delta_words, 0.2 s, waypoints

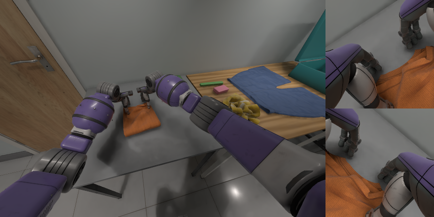R -106 479 493, -3 99 -15, -48 11 87, 69, tips 15 5 125, 21 88 125, 4 89 125, -13 90 122. L -211 480 454, 12 99 -6, 23 -9 -97, 69, tips 15 -5 125, 21 -89 126, 4 -89 125, -13 -90 122. Base. Head -11 47. Camera 1284, 0 73 68, 100 0 0

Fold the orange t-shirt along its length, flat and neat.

R down 3 open 1t500500500i500499500m500499500r500499500 L down 2 tipnear 1 open 1t500500500m500500500r500500500 E501500
